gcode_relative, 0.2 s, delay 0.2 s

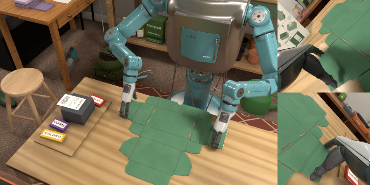R 556 -208 742, -16 0 -99, 99 -1 -16, 96, tips 15 -12 123, 21 106 124, 4 107 125. L 556 216 741, -17 0 -99, -99 0 17, 96, tips 15 12 123, 21 -106 124, 4 -108 126. Base. Camera 1398 247 1728, -66 -32 -68, -42 91 -2

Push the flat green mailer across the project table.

T1 G91 G1 X-31.6 Y0.1 Z-0.1
T2 G91 G1 X-31.2 Y-0.2 Z0.7
